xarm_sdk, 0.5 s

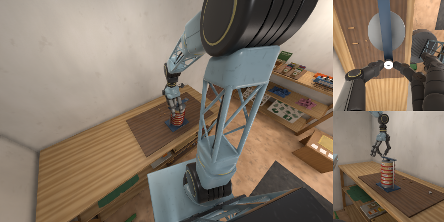R 569 -23 299, 0 0 -100, -98 -19 0, 21, tips 0 -23 175, 30 94 176, 0 21 177, -30 94 176. Head -17 48. Camera 15 180 884, 64 -20 -74, -29 -96 0
arm.set_servo_cartesian([569.5, -23.2, 298.7, 179.9, 0.1, -79.2])
arm.set_gripper_position(115)
arm.move_thumb(0.0, -23.0, 175.2)
arm.move_index(30.3, 94.2, 176.3)
arm.move_middle(0.0, 20.9, 177.4)
arm.move_ring(-30.3, 94.4, 176.1)
head.move(-17.0, 48.0)

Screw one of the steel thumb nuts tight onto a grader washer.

arm.set_servo_cartesian([569.3, -23.0, 298.8, 179.9, 0.1, -86.9])
arm.set_gripper_position(31)
arm.move_thumb(0.0, -11.0, 171.4)
arm.move_index(30.3, 94.2, 176.2)
arm.move_middle(0.0, 2.1, 170.0)
arm.move_ring(-30.3, 94.3, 176.2)
